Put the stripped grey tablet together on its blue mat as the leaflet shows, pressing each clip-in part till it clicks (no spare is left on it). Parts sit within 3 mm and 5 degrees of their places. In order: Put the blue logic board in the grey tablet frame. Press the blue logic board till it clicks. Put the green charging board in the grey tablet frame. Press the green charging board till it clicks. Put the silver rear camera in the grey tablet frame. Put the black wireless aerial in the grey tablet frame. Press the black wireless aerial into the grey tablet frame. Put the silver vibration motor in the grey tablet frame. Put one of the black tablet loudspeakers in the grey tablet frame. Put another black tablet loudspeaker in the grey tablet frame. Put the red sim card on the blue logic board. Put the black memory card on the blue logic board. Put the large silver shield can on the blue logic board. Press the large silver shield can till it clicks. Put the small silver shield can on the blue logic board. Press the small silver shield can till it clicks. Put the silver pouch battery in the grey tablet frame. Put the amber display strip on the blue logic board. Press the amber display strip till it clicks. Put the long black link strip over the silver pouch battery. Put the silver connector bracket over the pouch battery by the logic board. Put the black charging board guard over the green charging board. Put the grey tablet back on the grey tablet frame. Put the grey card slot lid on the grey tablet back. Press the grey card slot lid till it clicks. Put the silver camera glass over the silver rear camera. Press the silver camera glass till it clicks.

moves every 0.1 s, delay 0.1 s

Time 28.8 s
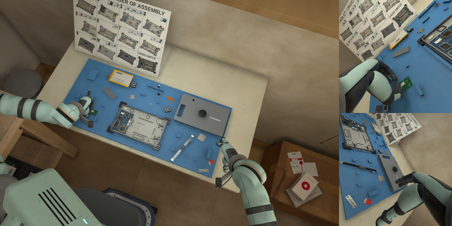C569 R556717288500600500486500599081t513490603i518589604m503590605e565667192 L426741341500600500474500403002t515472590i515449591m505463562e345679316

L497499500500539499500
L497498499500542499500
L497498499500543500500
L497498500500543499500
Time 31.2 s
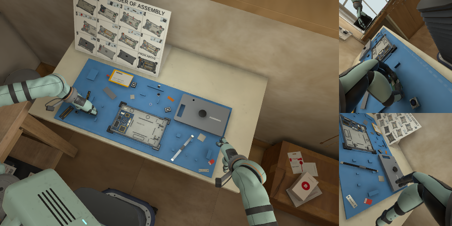C569 R555717287500600500486500599081t513490603i518589604m503590605e565667192 L424747340500600500404500529003t515472590i515449591m505463562e341685314

R499498500 Lt500495501i500504501
hold
L499501500t500501500i500505500
Lt500501500i500501500
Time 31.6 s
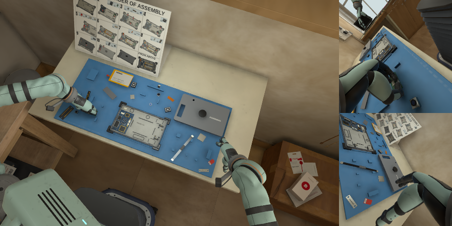C569 R555717288500600500486500599081t513490603i518589604m503590605e565667193 L424746340500600500404500529000t515471590i515453591m505463562e341685314

Lt501497498i501503498m500500499
Lm500500498
L499498499m500500497
L499494499t500496499
L500491499
L500490499
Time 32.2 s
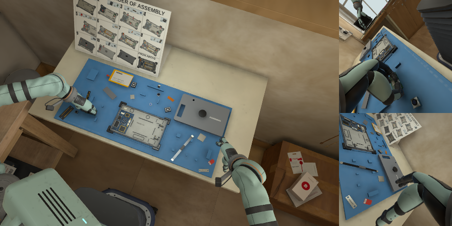C569 R555717288500600499486501599081t513490603i518589604m503590605e565667192 L424745340500600500404500529000t515470590i516452591m505463559e341684314

L499493499t500495498i500504499m500500498
Lt500495497i500505498
Lt501494497i501506497m500500498
Lt501493497i501507497m500500498
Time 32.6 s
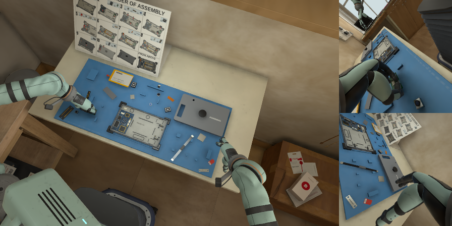C569 R555717288500600500486500599081t513490603i518589604m503590605e565667192 L424743340500600500404500529000t515469590i515452592m505463557e341683313

L500498499t501492496i501508496m500500498
L503492498500498501500i502508496
L507487497500495501500t501491495i502509495m500499498
L515490494500491500500
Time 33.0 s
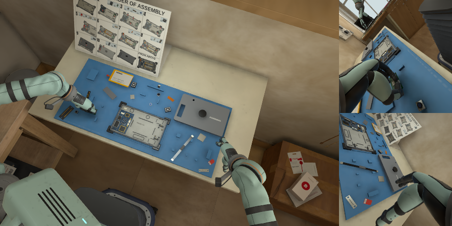C569 R555717288500600499486501599081t513490603i518589604m503590605e565667192 L425742340499600500404499527000t515470591i516453592m505463555e341683314

L523496491500486499500
L528498490500484499500
L530499490501483500500
L530498490501482500500
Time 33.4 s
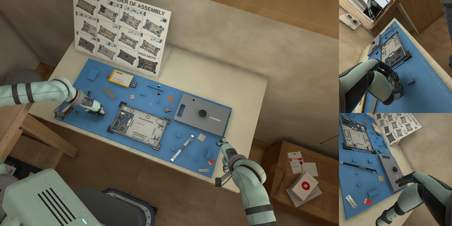C569 R555717288500600499486501599081t513490603i518589604m503590605e565667192 L437740336499600500400499503000t515469590i516453592m505462554e346680317

L530498490500482499500
L530499489500482499500t502490495m500500499
L530499489501482500500
L530498490501482500500
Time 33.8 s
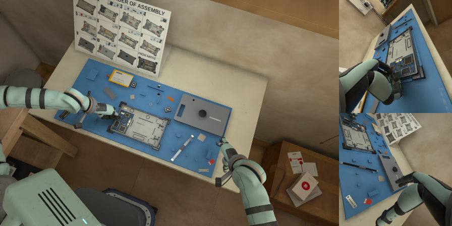C569 R555717288500600499486501599081t513490603i518589604m503590605e565667192 L450740331499600500403499475000t515467589i517456590m505462553e357679322

L529498490500482500500i501507496
L529499489500482500500i501506497
L529499490501482499500e537500510
L518499494501489499500t500493496
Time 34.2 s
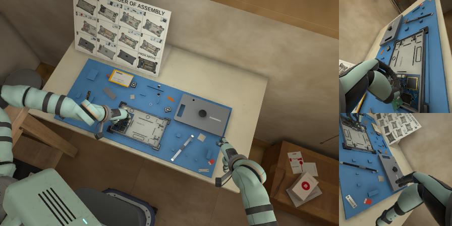C569 R555717288500600499486501599081t513490603i518589604m503590605e565667192 L464740327499600500413500450000t516466589i517457590m505462553e372679327

Li500506497
hold
L498498499
L498492500t501495497i500504497m500500501
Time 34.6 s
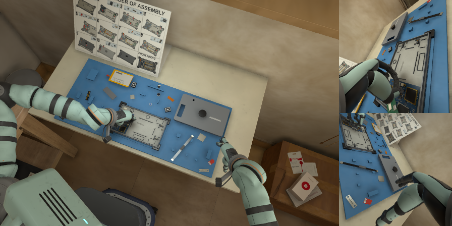C569 R555717288500600500486500599081t513490603i518589604m503590605e565667192 L465740327500600501415500448000t515465589i518458590m505462553e374679327

L498483501t500501500i499498500m500501504
L498479501t499507501i498492501m500500505
L498479501t499508501i498490502m500501507
L498485501m500500506
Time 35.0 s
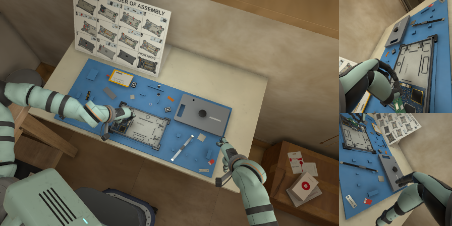C569 R556717288500600500486500599081t513490603i518589604m503590605e565667192 L465733327500600501415500448001t514470590i516451591m505463558e372674326

Lt500503501i498497501
Li499500500
hold
Lt501499500
L494497501501500501500
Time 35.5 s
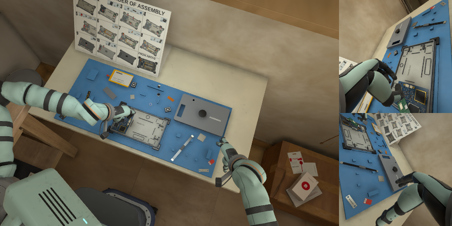C569 R556717288500600500486501599081t513490603i518589604m503590605e565667192 L465731328500600501415500448005t514473591i515448592m505463562e372673326

L489496503501501503500
L481498507502501506500
L475501510503502508500
L477507508502502507500
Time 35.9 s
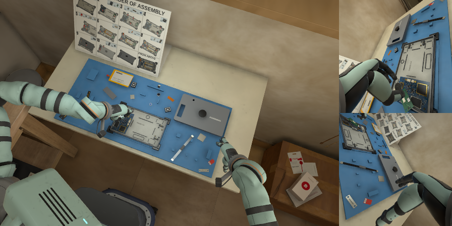C569 R556717288500600500486500599081t513490603i518589604m503590605e565667192 L459731330493600503414496449004t515472590i515448592m505463562e368671324

L485514505501501505500
L492516502
L497514500
L499508499
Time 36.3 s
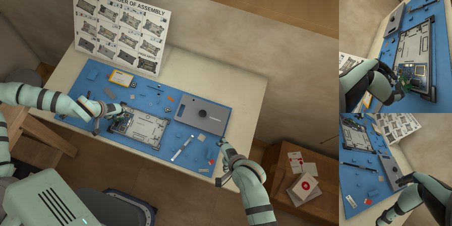C569 R555717288500600500486501599081t513490603i518589604m503590605e565667192 L453737333487599505414491450004t515472590i515448592m505463562e366674325

hold
L499499499
hold
hold
L500502498
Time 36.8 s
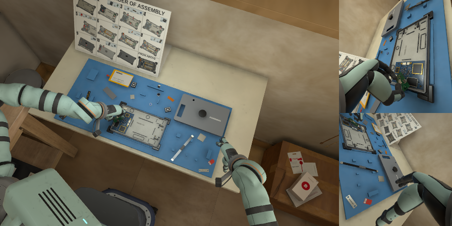C569 R555717288500600500486500599081t513490603i518589604m503590605e565667192 L453739333487599505414491450004t515472590i515448592m505463562e366675325

L502506496501499501500
L502508496
L500509497500499500500
L499507499
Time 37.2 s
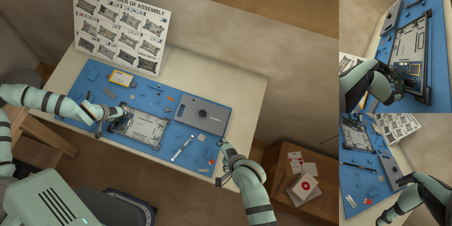C569 R556717288500600500486500599081t513490603i518589604m503590605e565667192 L454742332486599505414491449004t515472590i515448592m505463562e368677326

L499505499
L499503499
hold
Lt500501501
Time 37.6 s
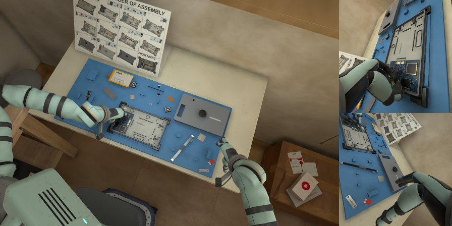C569 R555717288500600500486500599081t513490603i518589604m503590605e565667192 L454744332487599505415491449004t515472590i515448591m505463562e369678326

Lt500498499i500502499
Lt501495498i501505498m500500497
Lt501492496i501508496
Lt501493497i501507497
L499498500i501505499m500500497
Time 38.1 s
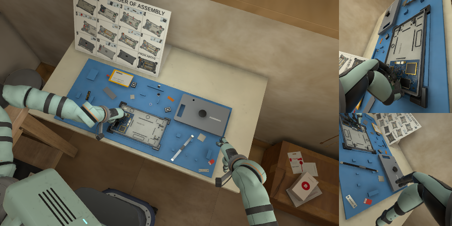C569 R555717288500600500486500599081t513490603i518589604m503590605e565667192 L454744331487599505415491449000t515470589i516452590m505463560e369678326

L499496500i501505498
L499493499t500492497i501507498m500500497
L499491499i501507497m500500497
L499491499
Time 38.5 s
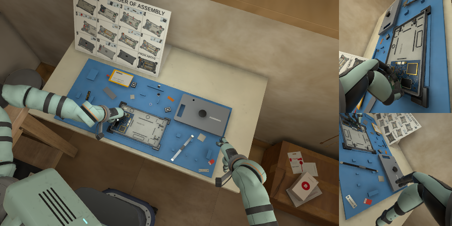C569 R556717288500600500486501599081t513490603i518589604m503590605e565667192 L454743332487599505415491449000t515470590i515452591m505463557e368677326

L499494499t501491496i501508496m500500498
hold
Li502509495m500499498
hold
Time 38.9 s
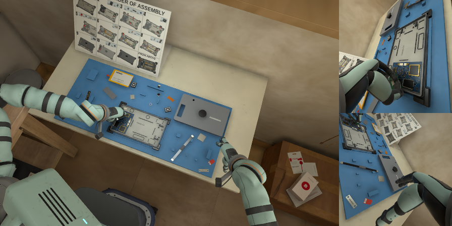C569 R555717288500600500486500599081t513490603i518589604m503590605e565667192 L454741331486599505415491449000t515469590i515452591m506463554e368676325

L500497499
L504493497500497500500
L512491495500494499500
L524494491499489497500
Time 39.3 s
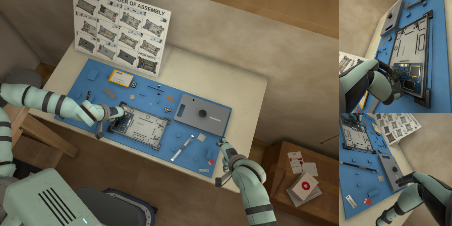C569 R555717288500600500486501599081t513490603i518589604m503590605e565667192 L456740331487599505416491446000t515469590i516452591m505462553e372675326

L533497488499485497500
L537499487500483497500e549495503
L539498486500482496500
L539498485501482495500
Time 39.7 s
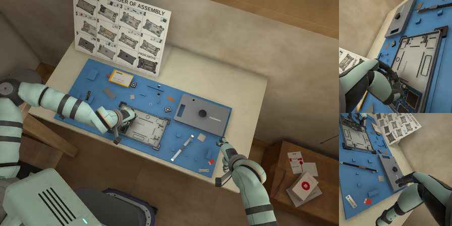C569 R556717288500600499486501599081t513490603i518589604m503590605e565667192 L471739326490600501430494428000t515469590i516452591m505462553e392673327

L538498485501482495500
L537498486501482496500
L536499486501482496500
L533500487501484496500
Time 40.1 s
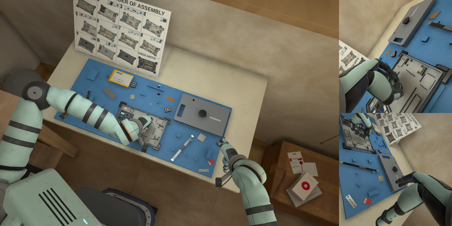C569 R556717288500600499486501599081t513490603i518589604m503590605e565667192 L489739319496600499453498412000t515469591i516452591m505462553e414672321

L526502490501488497500
L514507494501493498500
L504509497
L499505499
